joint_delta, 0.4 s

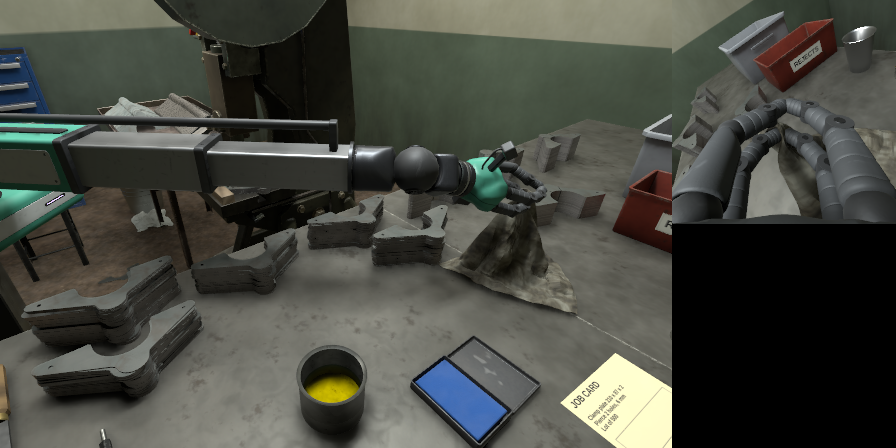R joints -2 208 208 50 -27 62, 1161 118 914, 88 38 -29, 24 -88 -41, 0, tips 18 -2 147, 18 7 148, -18 5 148, -18 -9 148. Torso joints 656. Camera 899 -538 1220, -12 85 -52, 99 14 -1

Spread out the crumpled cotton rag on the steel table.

R502502502454493596501t500527482i500461473m500460471r500542471 T499
